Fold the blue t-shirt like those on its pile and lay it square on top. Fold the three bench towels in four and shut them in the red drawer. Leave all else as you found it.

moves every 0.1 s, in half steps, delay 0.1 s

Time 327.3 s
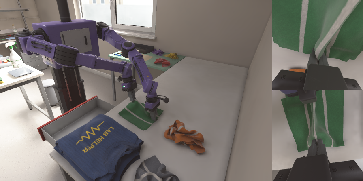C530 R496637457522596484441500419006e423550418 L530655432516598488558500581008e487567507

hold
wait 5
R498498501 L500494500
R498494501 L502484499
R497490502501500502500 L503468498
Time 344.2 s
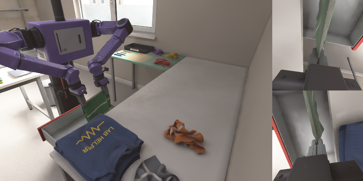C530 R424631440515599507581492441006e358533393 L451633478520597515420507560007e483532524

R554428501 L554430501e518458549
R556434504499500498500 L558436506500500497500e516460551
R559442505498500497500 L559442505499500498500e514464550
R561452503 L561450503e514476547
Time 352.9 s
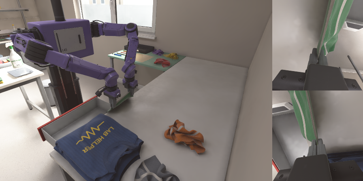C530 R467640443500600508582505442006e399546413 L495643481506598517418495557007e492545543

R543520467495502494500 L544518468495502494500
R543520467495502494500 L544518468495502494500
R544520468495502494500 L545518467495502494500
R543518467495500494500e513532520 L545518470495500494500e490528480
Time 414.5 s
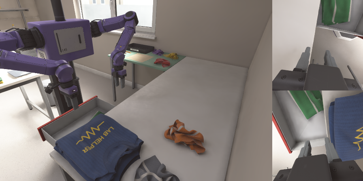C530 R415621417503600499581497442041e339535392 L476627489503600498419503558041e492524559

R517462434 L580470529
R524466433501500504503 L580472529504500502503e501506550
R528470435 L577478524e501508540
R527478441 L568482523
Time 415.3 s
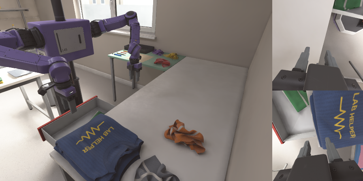C530 R422612397500600500581500442044e342532393 L499619497500600500419500558044e492525572

hold
hold
hold
B501500500
B509500500
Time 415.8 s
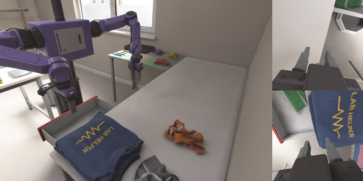C530 R422611397500600500581500442044e342532392 L500619498500600500419500558044e492525572

B523500500
B539500500
B551500500
B556500500
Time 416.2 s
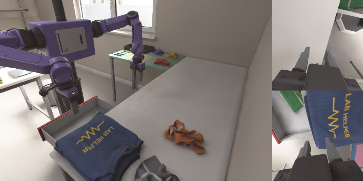C530 R430611391501600500581499442044e353532384 L508618492500600500419501558044e503525563

B555500500
B547500500
B535500500
B518500500
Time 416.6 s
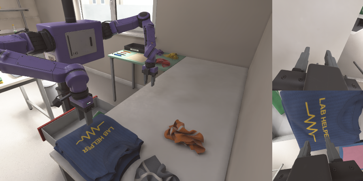C530 R449612377500600500581500442044e369532372 L526620477499600500419499558044e519525551

hold
hold
hold
hold
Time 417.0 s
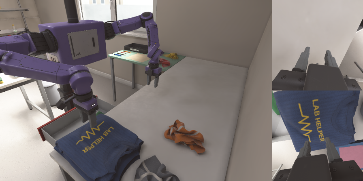C530 R450611376500600500581500442044e370532371 L528619477500600500419500558044e520525550

hold
hold
hold
hold
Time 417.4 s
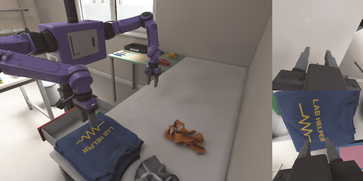C530 R450612375500600500581500442044e370532371 L528619476500600500419500558044e520525550

hold
hold
hold
L507500492499500498500
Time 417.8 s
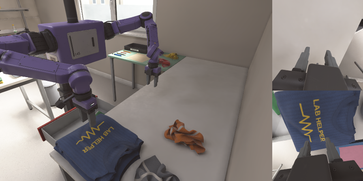C530 R450612376500600500581500442044e370532371 L528619476500600500419500558044e520525550

L512500483498500497500
L522500470495500494500
L531500458494500492500
L541500445491500489500
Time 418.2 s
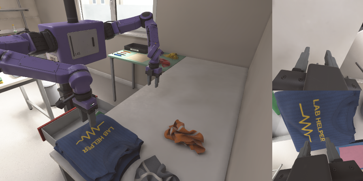C530 R450611376500600500581500442044e370532371 L530619473502600498419503558044e520525547

L546498439490500487500
L549500436490500487500e504514456
L551498435490500487500
L550498434489500486500
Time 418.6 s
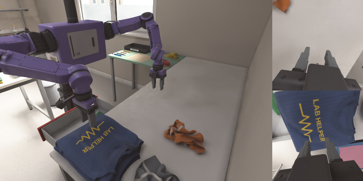C530 R450612375500600500581500442044e370532371 L539619462509599493419511558044e521527539

L550498434491500485500
L546500439492500486500
L540500447491500489500
L532500460493500491500
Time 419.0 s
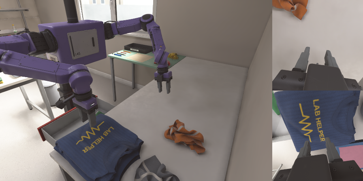C530 R450612375500600500581500442044e370532371 L547619451517598488420521557044e520529530

L524498472494500492500e499510483
L513498485e501510492
hold
hold
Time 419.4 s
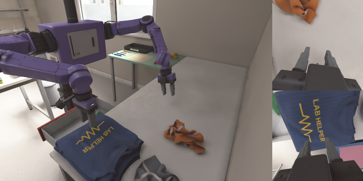C530 R450611375500600500581500442044e370532371 L551619446521597485421526556044e520530528

hold
hold
R508498504 L499498496498496501500
R516494508499500498500 L501496492497492502500
R528490514 L502494483495484506500
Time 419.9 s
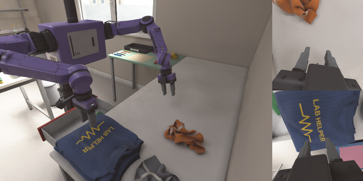C530 R451611376500600500581500442044e371531371 L551619446521597485420526555044e520530527

R538488516498500497500 L506494478493478508497
R549486520498500497500 L504492472492472509500
R556484523498500497500 L505490468492468509500
R559482527498500497500 L503488465490466510500
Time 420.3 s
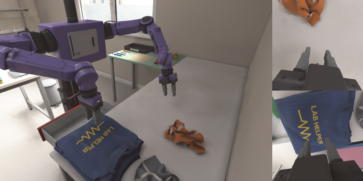C530 R458609379502600499581498442044e378529372 L552618442519597484413524542041e519530523

R559480527496500495500e551490506 L506488465490466510497
R559480527 L504488466487466510500
R559482527498500494500 L504488466489466509500
R559482527 L505488464490466510500
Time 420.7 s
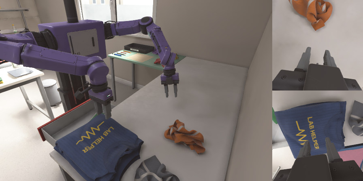C530 R468606384504600497581495442044e388527373 L553616435516597481404520521038e518531519

R558482526496500495500 L506488465490464510500
R560482525496500495500 L506488465489464511500e494514476
R561480526496500495497 L506488465489466511496
R559480527498500494500 L506490465489466511500
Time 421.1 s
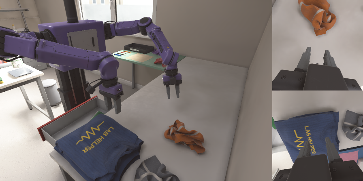C530 R479603388506600495581492442044e397525376 L554613429514597478401514498038e517533514

R559480527e548498519 L506488465489466509500
R558482526496500495500 L504488466489466509500
R558484526 L504488466490466510500
R554484524496500495500 L505490468490468510500
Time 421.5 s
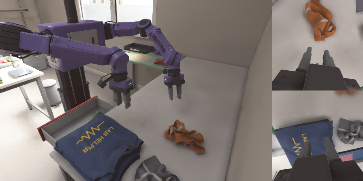C530 R489599393509599494581489442041e406524380 L555611423513596475403507477034e515534509

R550486522 L505492471492472509497
R538488516 L504492479494478505497
R527492512499498498500 L501492484495484504500
R513494507 L501496492
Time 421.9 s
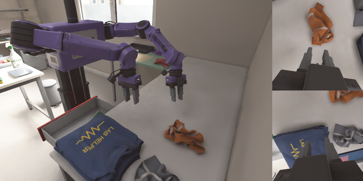C530 R498597397510599492581487442041e412523384 L556610418513595473408501461031e513535505

R505496504499500498500
hold
hold
hold
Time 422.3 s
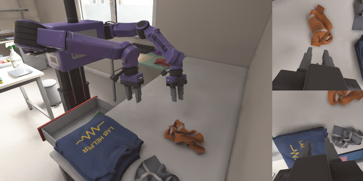C530 R499597397511599492581486443041e413523384 L556610417513595472409500458031e513535505

R500504500e498510497 L500502500
R500514500e498520497 L500512500e501516502
R500530500e498534497 L500528500e501532502
R499546498e499544498 L500546500e501546502
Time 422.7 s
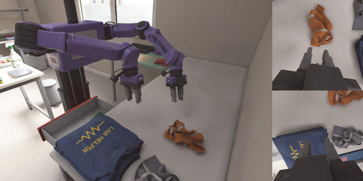C530 R499600397511599492581486442041e413526384 L556613417513595472409500458031e513538505

R500560500e500552500 L500560500e499554498
R500560500e500554500 L500562500e499556498
R500558500e500554500 L500558500e500556500
R500550500e499552498 L500552500e500552500
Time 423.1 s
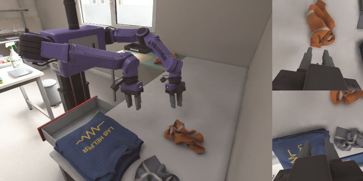C530 R499609397511599492581486443041e413535384 L556623417513595472409500459031e513547505

R500546500e499548498 L500546500e500546500
R500540500e500542500 L500540500e500542500
R500544500e500542500 L500542500e500542500
R500544500e500542500 L500542500e500542500
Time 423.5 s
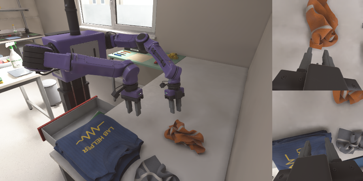C530 R499617397511599492581486442041e413543384 L556631417513595472409500459031e513556505

R500540500e500542500 L500540500e500540500
R500538500e498540501 L500538500e500540500
R498536501e497542500 L500536500e500540503
R498528501e497536500 L498528501e501534504
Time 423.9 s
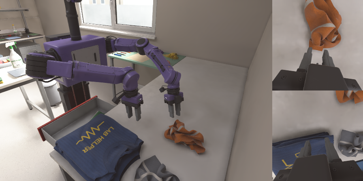C530 R499626397511599492581486442041e413551384 L556639417513595472409500459031e513563505

hold
hold
hold
hold
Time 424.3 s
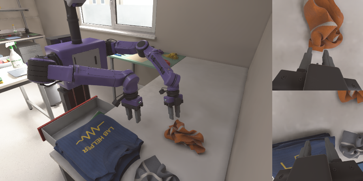C530 R499626397511599492581486442041e413553384 L556639417513595472409500459031e513565505

hold
L502510496
L504520495
L505532491
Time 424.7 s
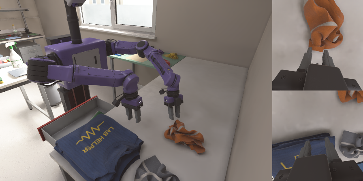C530 R499627397511599492581486442041e413553384 L556641417513595472409500459031e512566504

L507540489
L504546489498500501500
L503544490
L502540496498500501497
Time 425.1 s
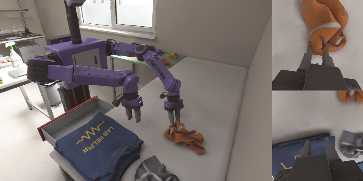C530 R499627397511599492581486442041e413553384 L557649415512595472409499459031e511573501

L502536499500500500508
L500530500
L500522500
L500514500
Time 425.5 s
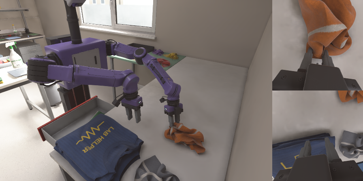C530 R499627397511599492581486442041e413553384 L557654415512595472409499459029e509576499

L500508500
hold
hold
L500504500
hold
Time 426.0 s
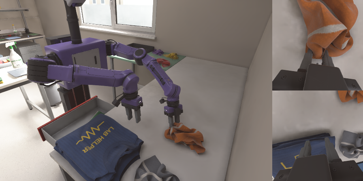C530 R499627397511599492581486442041e413553384 L557655415512595472409500459029e509577499

hold
L500502500500500500495
hold
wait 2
L500502500500500500495
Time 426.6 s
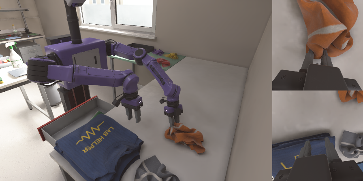C530 R499627397511599492581486442041e413554384 L557655415513595472409500459024e509577499

hold
L500502500500500500494
hold
L500502500500500500495
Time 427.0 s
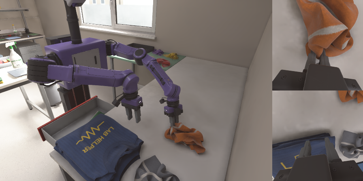C530 R499627397511599492581486442041e413554384 L557655415513595472409500459014e509577499

hold
L500502500500500500496
hold
L500502500500500500495
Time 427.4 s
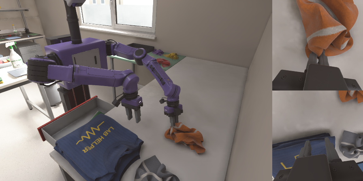C530 R499627397511599492581486442041e413554384 L557655415513595472409500459010e509577499

L500502500500500500495
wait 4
L495494506501502502500
L489482516503508500500
L482466526507514499500
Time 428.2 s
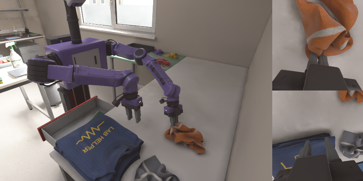C530 R499627397511599492581486442041e413554384 L557655415512595472409500459008e510575500

L477454538509518498500
L466456551513524497500e526442556
L459462562513530497500e528446562
L455472573516534498500e523448568
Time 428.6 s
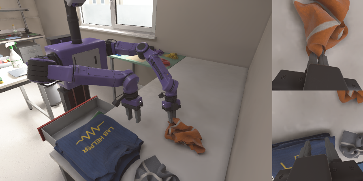C530 R499627397511599492581486442041e413554384 L551647424511597477404504473008e515565509

L453478580516536498500e520452568
L451484584516536498500e517458571
L448488586516536498500
L448492586516536498500
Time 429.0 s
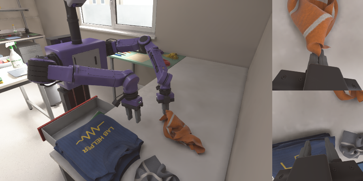C530 R499627397511599492581486442041e413554384 L544644436508598482401507492006e518557522

L448496586516536498500
L448498583514536502500e506482564
L448500583515536503500e505488562
L445500583515534506500e504492560
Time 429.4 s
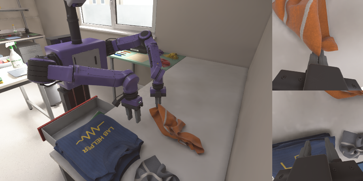C530 R499627397511599492581486442041e413554384 L534643451506599489401508515006e519553533

L446498580515534506500e501492557
R500500500 L448498573512530506500
L455500566511528504500
L465500553508522504500
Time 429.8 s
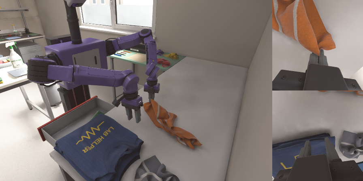C530 R499627397511599492581486442041e413554384 L525643465502600496406503534006e519551543

L475500537508516504500
L486500521
hold
hold
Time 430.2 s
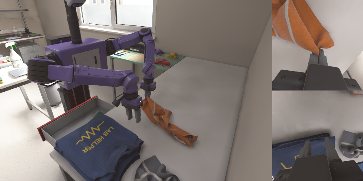C530 R499627397511599492581486442041e413554384 L521643471500600500410500543006e519550546

hold
hold
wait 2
R499500508500502500500 L507514499500504500500
R499500516502504499500 L513530500500506500500
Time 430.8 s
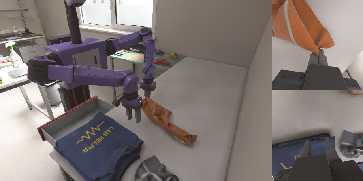C530 R499627398511599492580486442041e413554384 L521643471500600500410500543006e519551546

R499500528503508500500 L523546500500512500500
R500500536504510502500 L527552502500514500504e509534493
R498500537504512502500 L524540504
R496502534504512502500 L516522508500506500512
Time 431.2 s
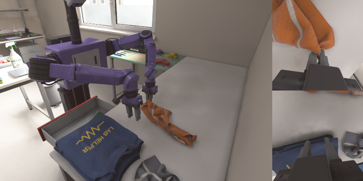C530 R499627403510599493577488438041e414552385 L525652471499600501413499549010e520556544

R495500529501512502500 L512506509499504498500
R494500528501512502500 L510498510499504498507
R494500538504518502500 L514490512500506500500
R492502549507524502500 L523478513500510500505
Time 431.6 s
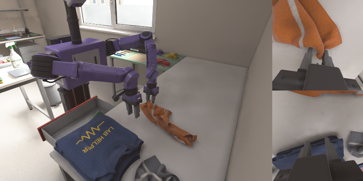C530 R498627408509599494572489431041e416550387 L527652473500600500414500552029e520557546

R492504565507532502500 L534460514500514500500
R494506573505536504500 L540448512500518500500
R495508575504534502500e528486529 L538448503500524500500
R498508572504530502500e528490529 L534456491500530500503
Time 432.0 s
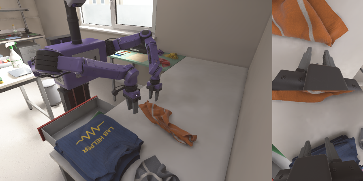C530 R497628421506600496556493418041e420547392 L533644475500600500420500561034e519555550

R500508566504528502500e526494528 L528466481500536500500
R503510563504526502500 L529470475500538500500
R505510559503524500500 L528474474500540500500
R505510559503524500500 L529476472500540500500e504510479
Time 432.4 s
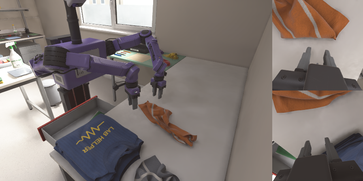C530 R497630432505600497542495409041e425546398 L539638471499600500436500577037e520554548

R509510557503524500500 L528480471500540500500
R510510555504524502500 L530484470500538500503
R513510553504524502500 L528488468500538500500
R512510551503524500500 L528492468499540498500
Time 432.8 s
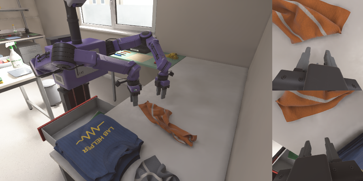C530 R499631442503600498528497404041e430545404 L544635466499600500457499590040e520556542

R514510550503524500500 L525496468499540498500
R515510549501524502500e525508536 L524498466499540498500
R517510545501524502500 L521500466500540500500
R517510545501524502500 L521502461500540500500
